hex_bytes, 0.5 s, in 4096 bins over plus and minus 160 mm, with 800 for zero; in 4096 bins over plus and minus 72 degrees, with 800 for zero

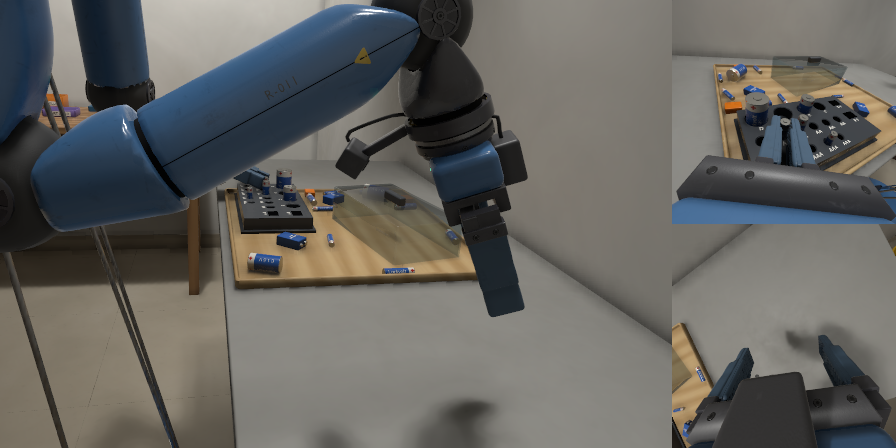R 152 183 446, 41 91 8, -7 12 -99, 94. L -140 287 1100, 92 27 -28, -30 0 -96, 13. Base. Camera 1121, 2 32 95, 100 -7 0

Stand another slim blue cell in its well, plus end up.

8008008008008008000007FE80A801800800800B43800800800
